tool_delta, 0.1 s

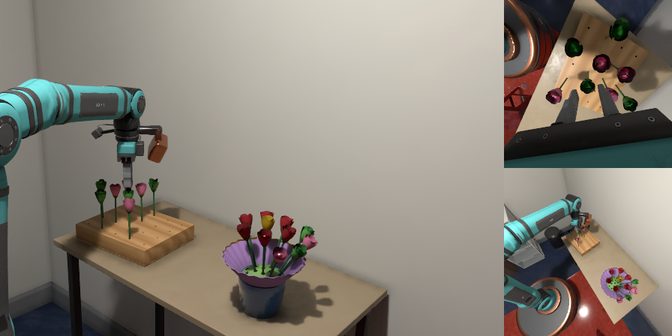R -321 538 1427, 0 100 0, -14 0 99, 36. Base. Camera 735, 2 32 95, 100 -6 0

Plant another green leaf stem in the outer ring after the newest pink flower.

R500500532 B500500500
